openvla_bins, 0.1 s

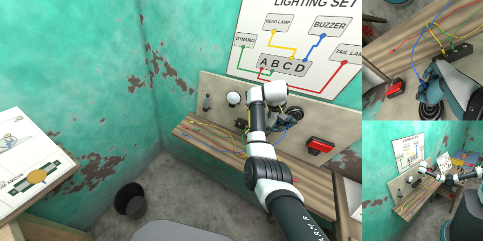R 480 32 607, 90 39 19, -38 51 77, 10, tips 18 29 107, 18 64 108, 7 44 72, -10 41 62, -22 39 57. Base. Head 13 41. Camera 648, -1 -73 -68

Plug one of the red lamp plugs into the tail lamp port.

122 127 126 128 128 128 26 128 128 128 128 128 128 128 128 128 128 128 128 129 128 130 128 128 128 128 128
